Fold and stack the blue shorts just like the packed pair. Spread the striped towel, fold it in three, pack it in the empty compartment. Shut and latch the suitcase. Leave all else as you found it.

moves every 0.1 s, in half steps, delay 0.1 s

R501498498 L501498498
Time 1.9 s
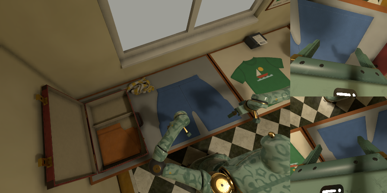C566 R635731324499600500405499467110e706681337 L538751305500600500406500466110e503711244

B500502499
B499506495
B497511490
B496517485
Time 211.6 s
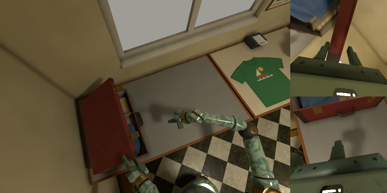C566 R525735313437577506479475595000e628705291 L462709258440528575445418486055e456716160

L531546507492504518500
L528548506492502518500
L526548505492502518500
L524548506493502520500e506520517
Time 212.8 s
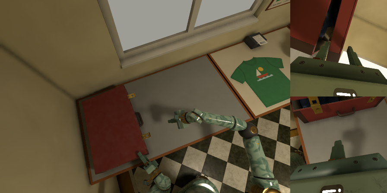C566 R525735313437577506479475595000e628705291 L476740262435514575481402502055e461732169

hold
L501498497500500500500
hold
hold
L504500499501500502500
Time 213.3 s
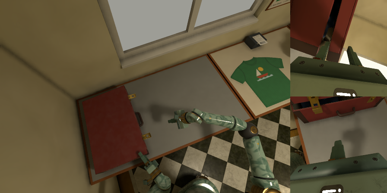C566 R525735313436577506479475595000e628705292 L476741262435514575483402504055e461733169

L506506498500500504500e501498504
L507510495500500504500
L508512493500500506500
L511510489500500506500
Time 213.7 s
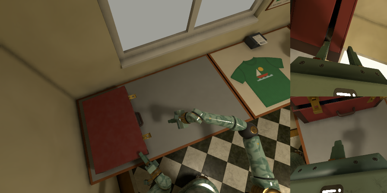C566 R525735313436577506479475595000e628705291 L477743261435512575486401504055e461733170

L514504486
L519500482501500502500
L521500477
L521500477
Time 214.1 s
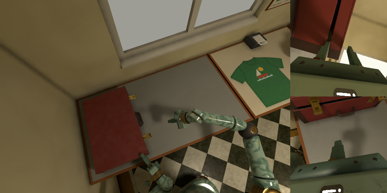C566 R525736313437577506479475595000e628705291 L479744259434509575490401503054e462736170

L517496478
L514494482
L509498486
hold
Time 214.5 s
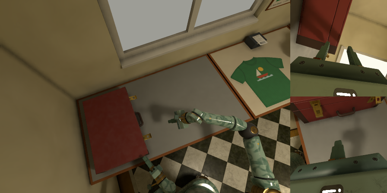C566 R525735313436577506479475595000e628705291 L483744255435510575489401503054e463738169

hold
hold
L501490497495502498460
L503480497490504495460e491476499
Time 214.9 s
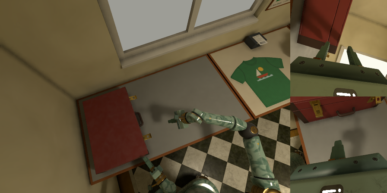C566 R525735313436577506479475595000e628705291 L483744255435510575489401504054e463739168

L505470496483508494460
L507464495477510492482
L507462497474512489500
L508462499472514487500
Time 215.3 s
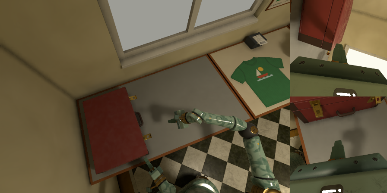C566 R525735313436577506479475595000e628705291 L484737254440524576484403518000e461732168

L510470498471514486500
L511480500471514486500
L513488506469514486500
L514490509470514488500
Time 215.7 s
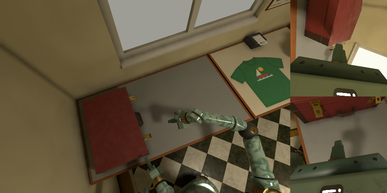C566 R525735313436577506479475595000e628705291 L486732254451546574477411540000e459723168

L517492515470514488500
L516494520471514486500
L514496520471514486500
L514496520471514486500
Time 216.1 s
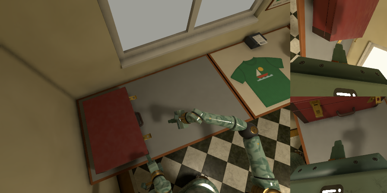C566 R525735313436577506479475595000e628705291 L489731258464566566474425561000e459716172

L512498521472514487500
L509498522470514488500
L506498526470514488500
L504498528472514487500
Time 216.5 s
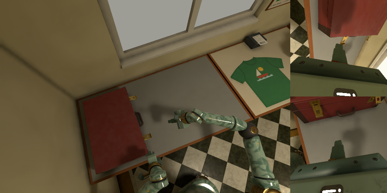C566 R525735313437577506479475595000e628705291 L491730263478582552475443578000e462711179

L502498527473514487500
L501498525477512490500
L501498519482508492500
L501498513487506494500
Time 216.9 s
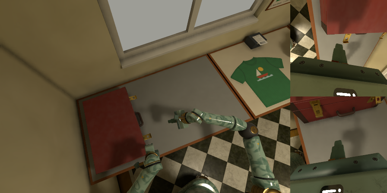C566 R525735313437577506479475595000e628705291 L491731269490592537479462590000e466707188

L498498507
hold
hold
hold
hold
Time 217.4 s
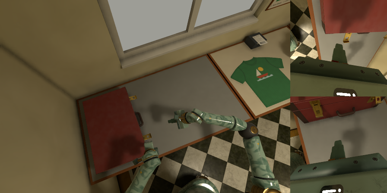C566 R525735313436577506479475595000e628705291 L491730270492594534480466592000e468706191

B501500500
B502499501
B503499501
B504499502
B506498502
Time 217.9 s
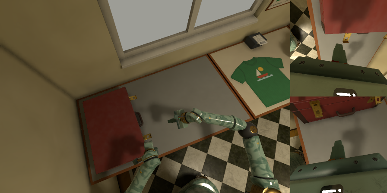C566 R525735314436577506479475595000e628705292 L491730271492594534480465592000e468706191

B507497502
B508497502
B508498503
B509497504
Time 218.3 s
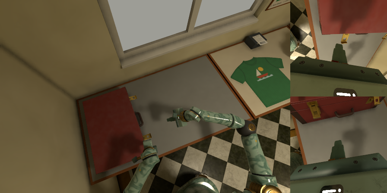C566 R523735316436577506478475594000e626705295 L489730273492594534479465592000e467706193

B511497504
B512496504
R500500500 B512496504
B513496504
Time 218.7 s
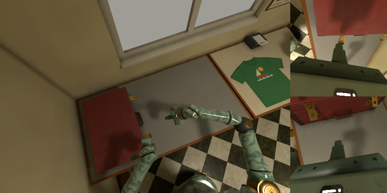C566 R520735320436577505477475594000e623705300 L487730276492594534478465591000e465706196

B514496504
B515495505
B515495505
B516495505
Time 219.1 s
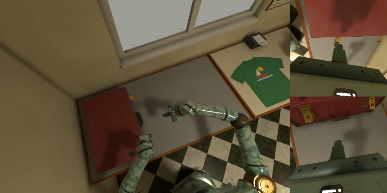C566 R516735325436577504476475594000e620705306 L483730280491594533477465591000e463706200

B516495506
B517494506
B517494506
B518494506
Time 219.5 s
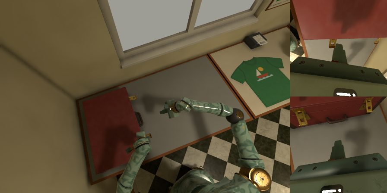C566 R511735330436577503474475593000e615705313 L479730285491594533475465591000e460706205

B518494506
B519494506
B519494506
B519494506
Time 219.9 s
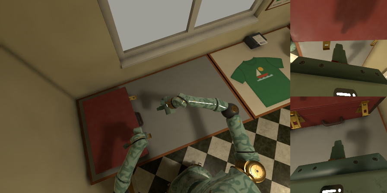C566 R506735336436577502473475593000e610705321 L475730291490594533474465590000e457706210

B518494507
B518494507
B518494506
B519495506
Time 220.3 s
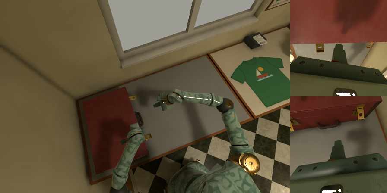C566 R500735342436577501471475592000e605705329 L470730297489594533472465590000e454706215

B518495506
B518494506
B517494506
B517495506
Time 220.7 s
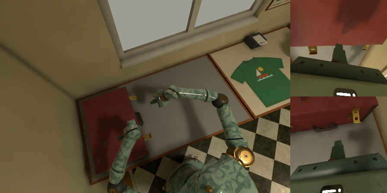C566 R494735348436577500469475592000e599705337 L465730302489594533470465589000e451706220

B516495505
B516495505
B515495505
B515495505
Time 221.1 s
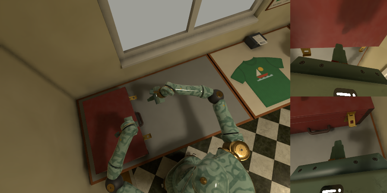C566 R489735354436577499468475591000e594705344 L460730307488594533469465589000e447706225

B514495505
B513496505
B512496504
L501498498 B511496503
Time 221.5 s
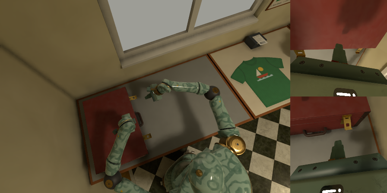C566 R484736358436577498467475591000e590705350 L457731311488594532468465588000e445706229

B510497503
B509497503
B509497503
B508498503
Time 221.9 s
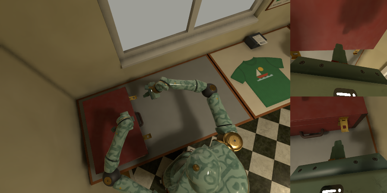C566 R481735361436577497466475591000e587705354 L454730314487594532467465588000e443706232

B506498502
B505498502
B504499502
B503499501
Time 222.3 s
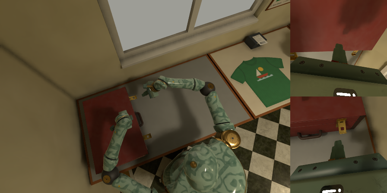C566 R479735363436577497465475590000e584705357 L452730316487594532466465588000e441706233

B502499500
hold
hold
hold
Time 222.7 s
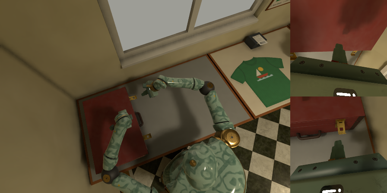C566 R478735364436577497465475590000e584705358 L452730316487594532466465588000e441706234

E498501
E483516
E456544
E428573
E414587
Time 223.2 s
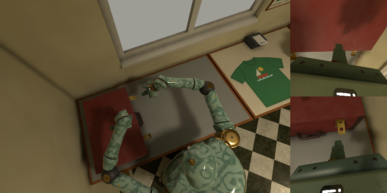C566 R478735364436577497465475590000e584705358 L451730316487594532466465588000e441706234

E422578
E448551
hold
hold
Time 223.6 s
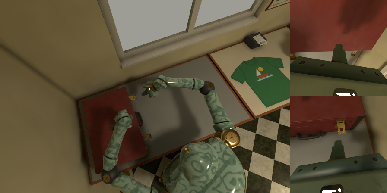C566 R478735364436577497465475590000e584705358 L451730316487594532466465588000e441706234

hold
hold
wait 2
R496500501499500498500 L502502499
R488504504499500496500 L500506497
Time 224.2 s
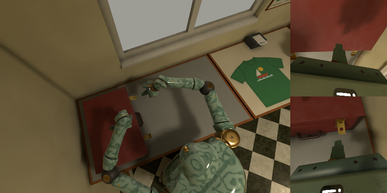C566 R478735364436577497465475590000e584705358 L451730316487594532466465588000e441706234

R480508507500502493500 L500512497
R476510508498502491500 L499516498
R473514507498502491500 L500518497
R472518509497502490500 L500522497
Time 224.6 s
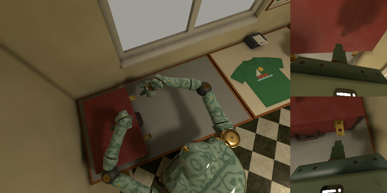C566 R475737366440580496464478591000e578704356 L451733316487594532466465588000e441707234

R473522507499502488500 L500524497
R476524505499502488500 L499524498
R480524503499502488500 L502524499
R481524501497502490500 L502524499
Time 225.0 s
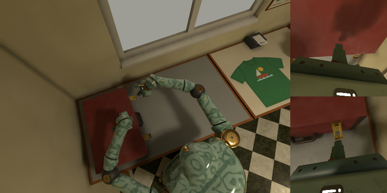C566 R469742367447585495464482592000e567704352 L451738316487594532466465588000e440711233

R483526497 L502524499
R486524498 L502522499
R492518499 L502518499
R493514498 L502514499
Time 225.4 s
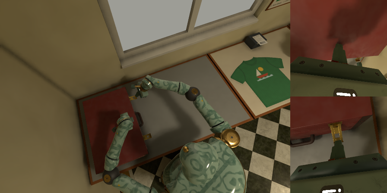C566 R465748368451587494464486592000e560706349 L451743316487594532466465588000e440714232

L502514499499500498500
hold
hold
hold
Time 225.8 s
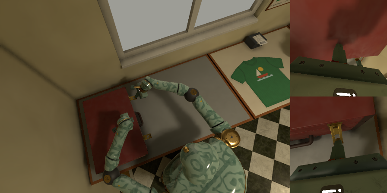C566 R464750367451587495464485592000e559707348 L451744316487594533466465587000e440715232

hold
R498502501500500503500
R497508500498500504500
R496512498498500507500
R496516498497498510500
R496518498495498514500
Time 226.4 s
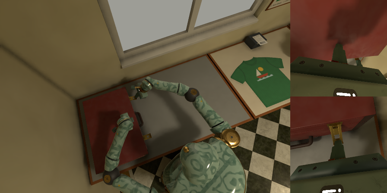C566 R464751367448585494464485592000e560709349 L451744316487594533466465587000e440715232

R493520498493498518500
R493520498491496519500
R492520496491496519500
R489520496493498518500
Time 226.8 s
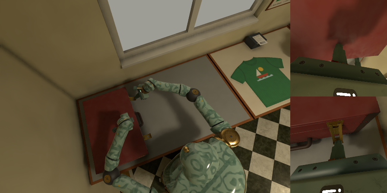C566 R462755367439578489464485592000e564715351 L451744316487594533466465587000e440715232

R486518495493498518500
R485516494491496519500
R485516494493496520500
R484516495493498520500
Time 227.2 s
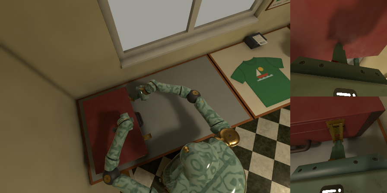C566 R460759366429569483464485592000e566723351 L451744316487594533466465587000e440715232

R482514493491498519500
R482510493493498518500
R484506492494498515500
R484508492496498511500
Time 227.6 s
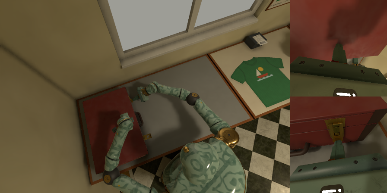C566 R457762365421557479464485592000e567730350 L451744316487594533466465587000e440715232

R484508492496498508500
R487506492
hold
R488506494502500499500
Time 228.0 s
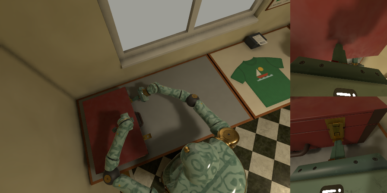C566 R456762365417551476464485592000e567733349 L451744316486593533466464587000e440715232

hold
hold
R498500497500500497500
R510494500502500496500
R528482504504500492500
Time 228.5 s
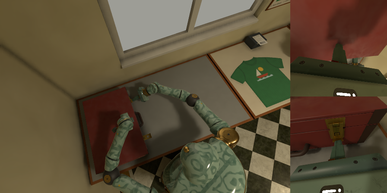C566 R456762365418552477464485592000e567733349 L451744316487594533466465587000e440715232

R542472506504502489500
R552466494503502488500
R558464474505502486500
R558466460504502485500
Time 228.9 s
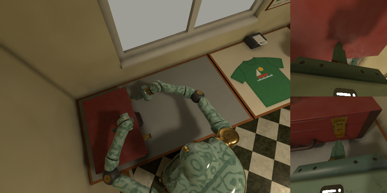C566 R465756364422559479464485592000e575728354 L451744316487593533466465587000e440715232

R549468449504502485500
R540472443504502485500
R533472441503500483500
R531474437503500483500
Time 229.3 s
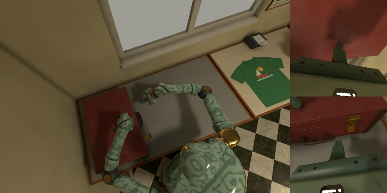C566 R475750353428567483465486593000e585721358 L451744316487593533466464587000e440715232

R531474435504500485500
R530476433504502485500
R529480431503502483500
R529484431503500483500
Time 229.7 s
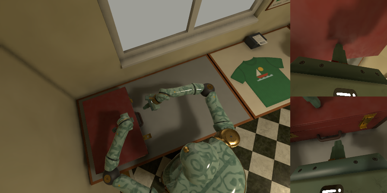C566 R481745339436575485465488593000e587713359 L451744316487593533466465587000e440715232

R530490430502500486500
R530496426502500486500
R529500421502500489500
R530502416500500490500
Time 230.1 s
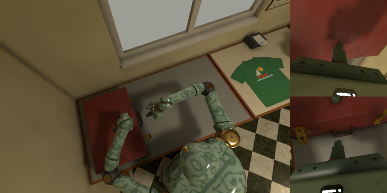C566 R488743324444582487464490593000e585707359 L451744316487593533466465587000e440715232

R531502410500500490500
R528502410500500490500
R525500412498500491500
R520502423498500491500
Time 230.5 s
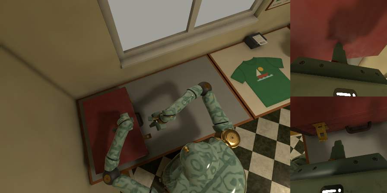C566 R494743305449585487464492593000e578703357 L451744316487593533466465587000e440715232

R514502438500500490500
R505506459
R498510477499500496500
R492520489
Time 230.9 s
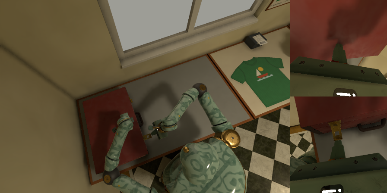C566 R496744293454588487464494593000e570700353 L451744316487593533466464587000e440715232

R489526496
R493518498
R497506500
hold
